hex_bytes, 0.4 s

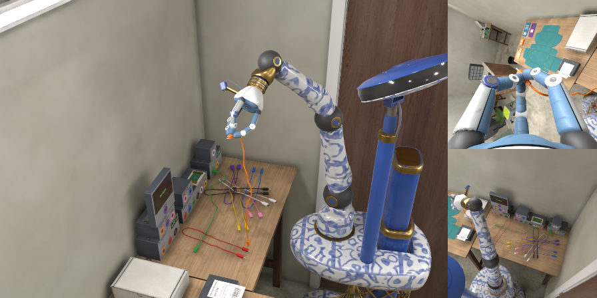R -3 695 1177, -48 58 -66, 35 81 46, 1, tips 0 -3 142, 11 3 146, -11 2 146. Base. Camera 2189, -2 54 84, 100 4 0

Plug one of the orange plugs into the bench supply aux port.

800800800800800800FE0800800800800800800800800800800800800
